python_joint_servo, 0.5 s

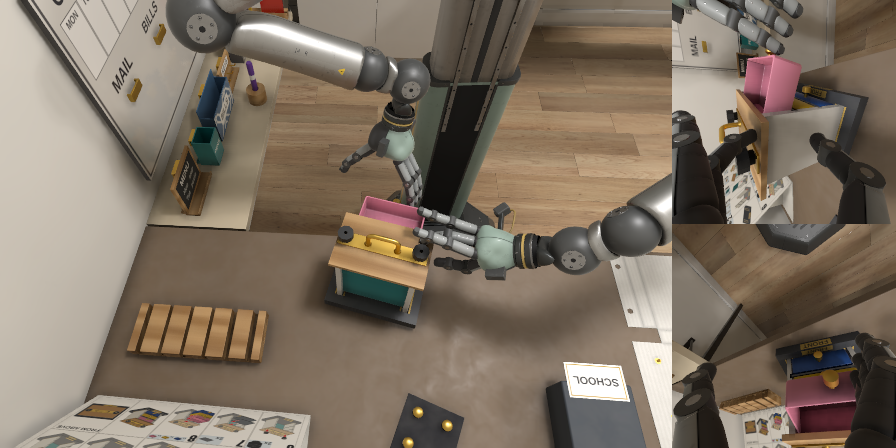R joints 38 60 -118 134 13 -83 29, 223 -245 909, 29 -19 -94, 50 87 -2, 126, tips 0 -86 138, 23 84 141, 0 84 141, -23 84 141. L joints 54 19 -100 77 -25 23 35, 399 -149 932, -25 -84 -49, 14 47 -87, 59, tips 0 39 145, 23 -99 132, 0 -38 146, -23 -103 129. Torso joints 933. Base. Camera 764 -311 1661, -51 -3 -86, 0 100 -3
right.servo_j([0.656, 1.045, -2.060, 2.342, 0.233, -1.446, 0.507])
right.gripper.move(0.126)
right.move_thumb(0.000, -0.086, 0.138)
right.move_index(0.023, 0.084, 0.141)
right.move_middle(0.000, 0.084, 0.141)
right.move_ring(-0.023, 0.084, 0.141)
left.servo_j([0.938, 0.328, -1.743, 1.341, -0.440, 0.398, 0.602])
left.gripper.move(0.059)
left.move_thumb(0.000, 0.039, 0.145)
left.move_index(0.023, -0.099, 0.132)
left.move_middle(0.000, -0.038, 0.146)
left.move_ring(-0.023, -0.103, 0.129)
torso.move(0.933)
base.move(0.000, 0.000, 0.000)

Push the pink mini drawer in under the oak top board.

right.servo_j([0.072, 1.087, -1.391, 2.318, 0.427, -1.403, 0.043])
right.move_thumb(0.000, -0.086, 0.139)
left.servo_j([0.938, 0.324, -1.747, 1.334, -0.444, 0.391, 0.603])
left.gripper.move(0.044)
left.move_thumb(0.000, 0.040, 0.145)
left.move_index(0.023, -0.103, 0.128)
left.move_middle(0.000, -0.023, 0.145)
